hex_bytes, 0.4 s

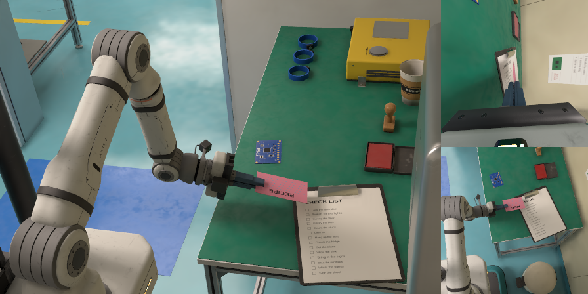R -8 1083 1238, 95 29 -9, 29 -96 -2, 1. Camera 1164, -6 61 79, 100 9 0

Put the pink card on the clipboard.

749903BC28F18B87DCFFF
